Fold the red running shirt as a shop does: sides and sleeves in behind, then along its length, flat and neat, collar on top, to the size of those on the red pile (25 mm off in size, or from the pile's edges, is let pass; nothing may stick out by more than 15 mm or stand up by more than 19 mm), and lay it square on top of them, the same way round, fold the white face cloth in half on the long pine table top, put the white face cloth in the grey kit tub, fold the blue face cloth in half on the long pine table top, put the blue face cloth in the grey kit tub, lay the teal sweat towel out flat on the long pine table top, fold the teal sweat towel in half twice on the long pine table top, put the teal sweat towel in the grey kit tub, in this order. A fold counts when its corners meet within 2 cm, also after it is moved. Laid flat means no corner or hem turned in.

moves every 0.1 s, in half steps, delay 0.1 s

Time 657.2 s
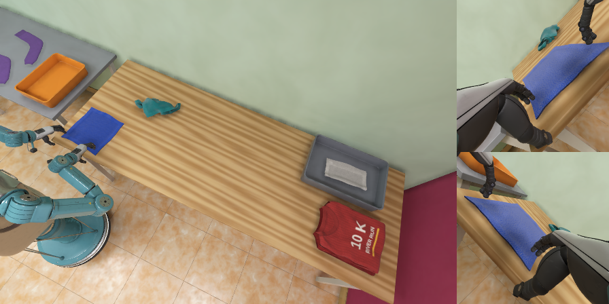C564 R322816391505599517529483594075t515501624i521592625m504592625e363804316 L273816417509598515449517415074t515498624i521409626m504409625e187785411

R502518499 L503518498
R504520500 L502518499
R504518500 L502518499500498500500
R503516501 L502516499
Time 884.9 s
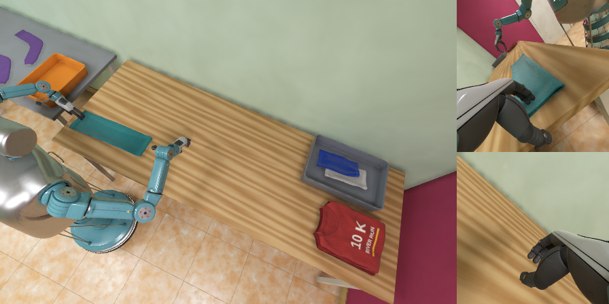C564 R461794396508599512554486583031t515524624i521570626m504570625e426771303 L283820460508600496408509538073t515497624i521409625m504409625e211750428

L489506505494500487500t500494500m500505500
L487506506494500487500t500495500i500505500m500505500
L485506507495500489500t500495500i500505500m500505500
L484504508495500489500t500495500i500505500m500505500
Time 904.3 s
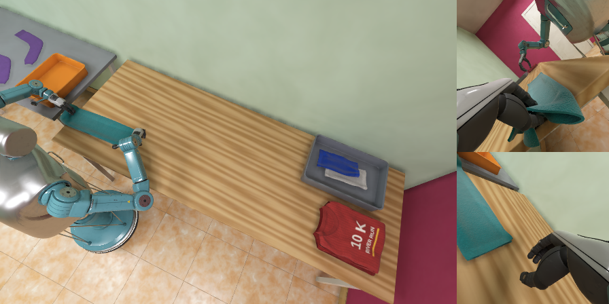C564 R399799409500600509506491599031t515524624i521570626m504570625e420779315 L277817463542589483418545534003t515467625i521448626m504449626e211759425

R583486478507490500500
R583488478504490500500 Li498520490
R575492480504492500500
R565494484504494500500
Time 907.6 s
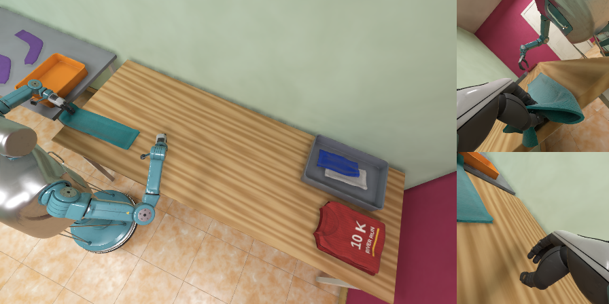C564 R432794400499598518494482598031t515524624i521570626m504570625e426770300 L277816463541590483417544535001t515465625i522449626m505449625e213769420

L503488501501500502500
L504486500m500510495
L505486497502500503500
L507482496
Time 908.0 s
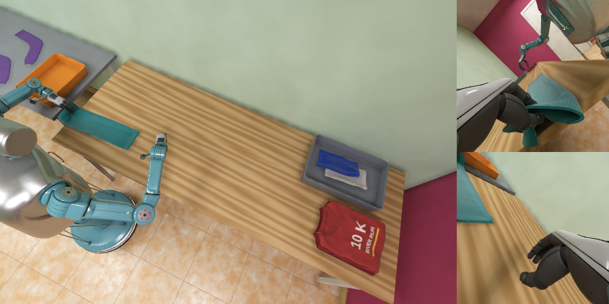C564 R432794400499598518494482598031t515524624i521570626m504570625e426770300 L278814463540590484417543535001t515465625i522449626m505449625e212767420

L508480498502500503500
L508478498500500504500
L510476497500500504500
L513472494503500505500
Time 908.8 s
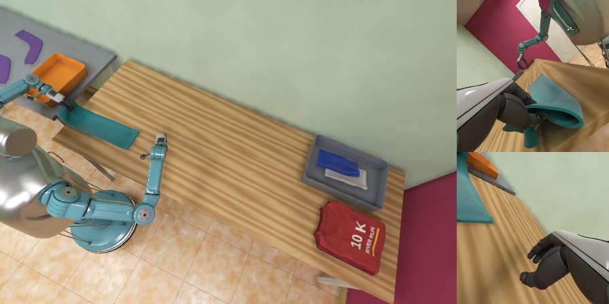C564 R432794400499598518494482598031t515524624i521570626m504570625e426770300 L282805461534593486414536536001t515465625i522450626m506449625e209760421

L536460485505500511500
L537460484505500511500
L542462484505500511500
L543466483505500511500
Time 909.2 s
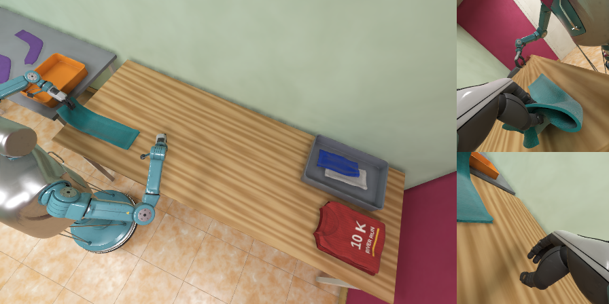C564 R432794400499598518494482598031t515524624i521570626m504570625e426770300 L290796458524597490411526537001t515465625i522450626m506449625e209753424

L543468483505500511500
L545472482506500513500
L549472480507500515500
L555472478507500515500
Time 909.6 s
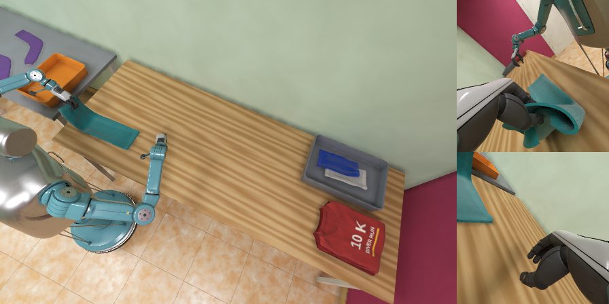C564 R432794400499598518494482598031t515524624i521570626m504570625e426770300 L298789454515599494409516538001t515466625i522450626m506450625e212748430

L556472477508500516500
L559476478508500516500
L561478477508500516500
L563482476508500516500
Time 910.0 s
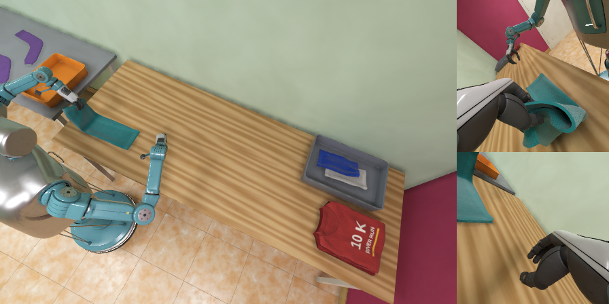C564 R432794400499598518494482598031t515524624i521570626m504570625e426770300 L308784451504600498408505539001t515466625i522450625m506450625e225757437

L561486477508498516500
L558494476508498516500e579502529
L556500477508500516500e577498526
L555506478509500518500
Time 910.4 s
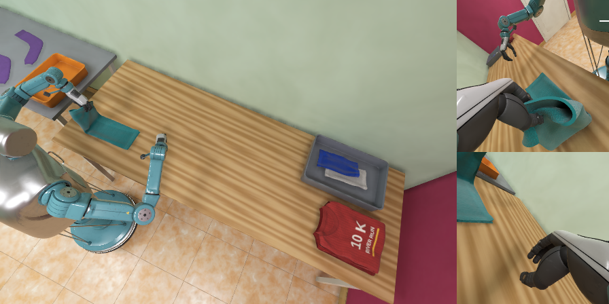C564 R432794400499598518494482598031t515524624i521570626m504570625e426770300 L322781445490599504408490538001t515466625i522450625m506450625e242760444

L556512480507500519500
L556518480507500519500
L555522478509500518500
L553524479509500518500
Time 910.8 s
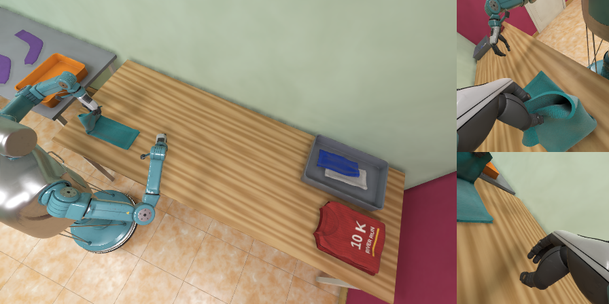C564 R432794400499598518494482598031t515524624i521570626m504570625e426770300 L333783441477597509410475537001t515466625i522450625m506450625e260761448

L551526481509500518500
L548526483509500518500
L543526483509500518500e566488493
L542526484508500516500e558480495
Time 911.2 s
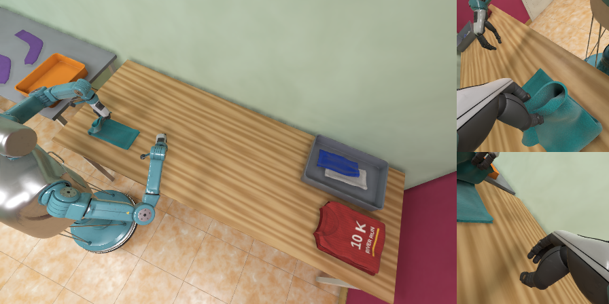C564 R432794400499598518494482598031t515524624i521570626m504570625e426770300 L343789437464592515415461535001t515466625i522450625m506450625e276761447

L538526486507500515500e554482493
L535528488506500513500
L532526487505500511500
L528526488503500510500
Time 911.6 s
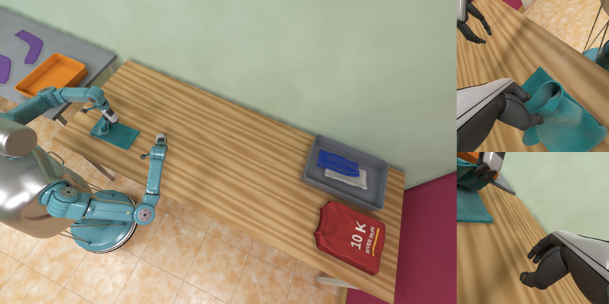C564 R432794400499598518494482598031t515524624i521570626m504570625e426770300 L350793435454587519420450533001t515466625i522450625m506450625e288758445

L525524492505500509500
L522522494505500509500
L517520494503502510500
L515518493502502508500
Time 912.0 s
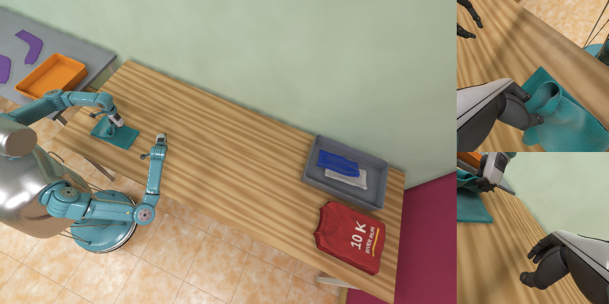C564 R432794400499598518494482598031t515524624i521570626m504570625e426770300 L357799433447582522424443531001t515466625i522450625m506450625e296758442

L513516494503500505500
L511514495503500505500
L510512497503500505500e516490495
L508510498502500503500e512486497
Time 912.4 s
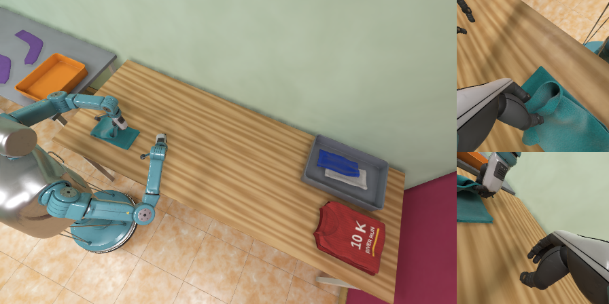C564 R432794400499598518494482598031t515524624i521570626m504570625e426770300 L359802432443579523427439530001t515466625i522450625m506450625e301759439

L506508499502500503500e509486499
L503506498
hold
L500502500
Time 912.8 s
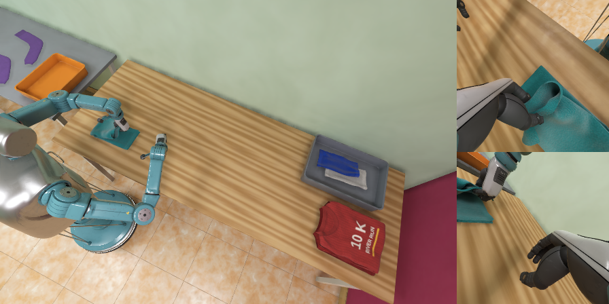C564 R432794400499598518494482598031t515524624i521570626m504570625e426771300 L360804431441577525429436529001t515466625i522450625m506450625e303756439

hold
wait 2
L502502499
L506502499499500503500
L511506498500500504500
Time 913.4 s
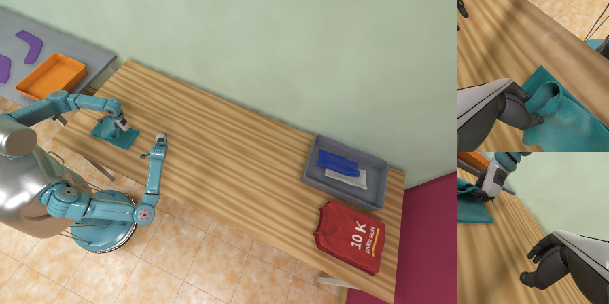C564 R432794400499598518494482598031t515524624i521570626m504570625e426771300 L361805431441577525429436529001t515466625i522450625m506450625e303757439

L514508496502500503500
L516512495502500503500
L519512496503500505500
L520514495503500505500
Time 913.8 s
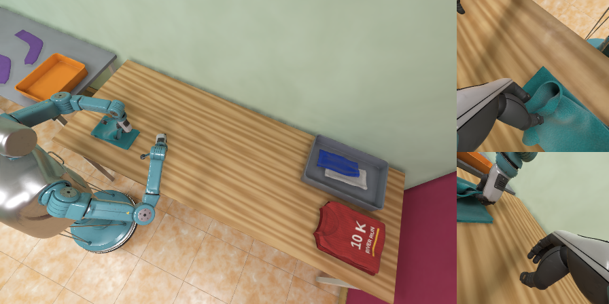C564 R432794400499598518494482598031t515524624i521570626m504570625e426771300 L363806431439575525431434529001t515466625i522450625m506450625e307757437

L517514494503500505500
L516514495
L514514496502500503500
L514514496
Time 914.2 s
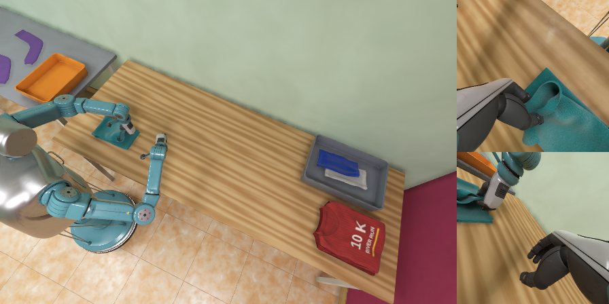C564 R432794400499598518494482598031t515524624i521570626m504570625e426771300 L367809430436572526433431528001t515466625i522450625m506450625e312757433

L512514497
L512514497
L511514498501500502500
L510512497
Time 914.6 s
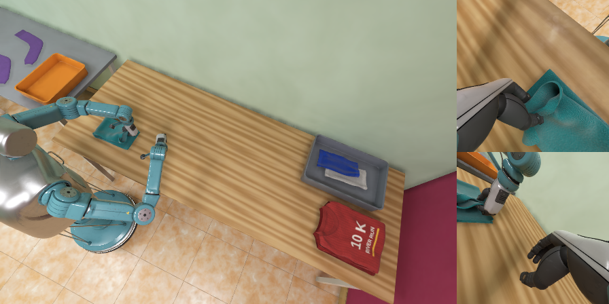C564 R432794400499598518494482598031t515524624i521570626m504570625e426771300 L369812429436572527434430527001t515466625i522450625m506450625e315757430

L506510499e510492494
L503508498e506488499
L502504499e504490500
Le503496501
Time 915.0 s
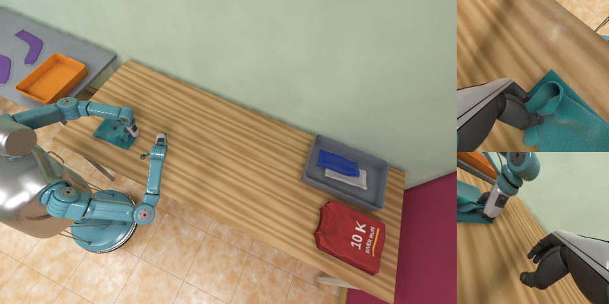C564 R432794400499598518494482598031t515524624i521570626m504570625e426770300 L371814429435571527434430527001t515466625i522450625m506450625e317756428

hold
hold
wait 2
L495498503
L490498506
